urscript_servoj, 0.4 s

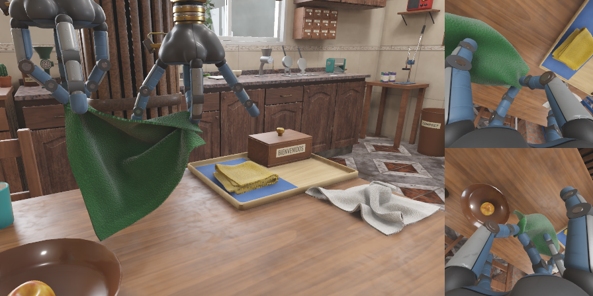R joints 64 59 -98 113 57 -95 -40, 587 -273 317, 1 0 -100, 0 100 0, 3, tips 0 -12 175, 116 0 177, 0 10 174, -116 0 177. L joints 20 57 -94 93 56 -89 59, 595 -53 256, 1 2 -100, -96 27 0, 4, tips 0 14 175, 116 0 177, 1 -10 173, -129 0 171. Torso joints 608. Base. Camera 1167 -307 389, -83 47 -30, 49 87 0
servoj([1.1145, 1.0242, -1.7156, 1.9672, 0.9996, -1.6498, -0.7043]) # right
rq_move(252) # right
set_thumb([0.000, -0.012, 0.175]) # right
set_index([0.116, 0.000, 0.177]) # right
set_middle([0.000, 0.010, 0.174]) # right
set_ring([-0.116, 0.000, 0.177]) # right
servoj([0.3551, 0.9917, -1.6461, 1.6214, 0.9713, -1.5479, 1.0250]) # left
rq_move(250) # left
set_thumb([0.000, 0.014, 0.175]) # left
set_index([0.116, 0.000, 0.177]) # left
set_middle([0.001, -0.010, 0.173]) # left
set_ring([-0.129, 0.000, 0.171]) # left
set_torso([0.608])
set_base([0.000, 0.000, 0.0000])

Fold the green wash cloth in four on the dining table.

servoj([1.1255, 1.0256, -1.7196, 1.9719, 1.0009, -1.6513, -0.7083]) # right
rq_move(254) # right
set_thumb([0.000, -0.008, 0.173]) # right
set_index([0.115, 0.000, 0.177]) # right
set_middle([0.000, 0.003, 0.169]) # right
servoj([0.3492, 0.9860, -1.6476, 1.6254, 0.9676, -1.5490, 1.0347]) # left
rq_move(255) # left
set_thumb([0.000, 0.010, 0.173]) # left
set_index([0.116, 0.000, 0.176]) # left
set_middle([0.000, -0.005, 0.170]) # left
